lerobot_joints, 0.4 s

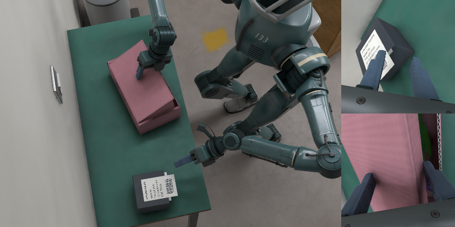R joints 111 30 -103 108 -93 78 -12, 477 -84 127, 34 0 -94, -94 0 -34, 70. L joints 118 71 -129 125 -143 37 2, 524 262 108, 80 -21 -56, -60 -24 -77, 36. Torso joints 247. Base. Camera 752 683 1648, -17 -36 -92, -89 45 -2
{"right_j1.pos": 111.1, "right_j2.pos": 29.8, "right_j3.pos": -103.4, "right_j4.pos": 108.0, "right_j5.pos": -92.7, "right_j6.pos": 77.6, "right_j7.pos": -11.5, "right_grip.pos": 63, "left_j1.pos": 117.7, "left_j2.pos": 70.6, "left_j3.pos": -129.3, "left_j4.pos": 124.5, "left_j5.pos": -143.5, "left_j6.pos": 37.4, "left_j7.pos": 1.7, "left_grip.pos": 33, "t1.pos": 246.9, "forward.pos": 0.0, "left.pos": 0.0, "turn_left.pos": 0.0}

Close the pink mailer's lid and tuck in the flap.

{"right_j1.pos": 110.4, "right_j2.pos": 29.9, "right_j3.pos": -103.8, "right_j4.pos": 107.6, "right_j5.pos": -92.7, "right_j6.pos": 77.2, "right_j7.pos": -12.0, "right_grip.pos": 62, "left_j1.pos": 109.1, "left_j2.pos": 76.2, "left_j3.pos": -122.4, "left_j4.pos": 117.3, "left_j5.pos": -137.4, "left_j6.pos": 28.3, "left_j7.pos": -29.1, "left_grip.pos": 33, "t1.pos": 247.4, "forward.pos": 0.0, "left.pos": 0.0, "turn_left.pos": 0.0}
